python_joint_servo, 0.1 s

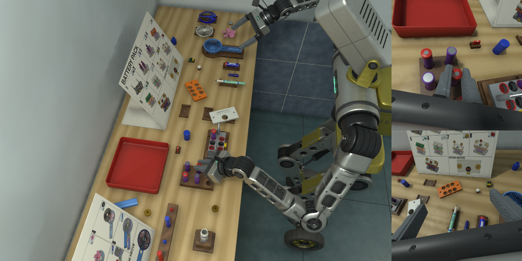R joints -47 87 53 129 -106 43 22, 458 -300 231, 76 30 -57, 37 -93 0, 110. L joints 14 31 -9 112 -144 65 1, 535 234 68, 74 -27 -62, -34 -94 0, 17. Torso joints 383. Base. Camera 428 860 1224, 10 -55 -83, -99 -17 -1
right.servo_j([-0.826, 1.525, 0.933, 2.254, -1.853, 0.755, 0.392])
right.gripper.move(0.110)
left.servo_j([0.237, 0.540, -0.160, 1.950, -2.521, 1.134, 0.013])
left.gripper.move(0.017)
torso.move(0.383)
base.move(0.000, 0.000, 0.000)

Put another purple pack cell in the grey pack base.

left.servo_j([0.254, 0.543, -0.160, 1.957, -2.516, 1.155, 0.020])
left.gripper.move(0.009)
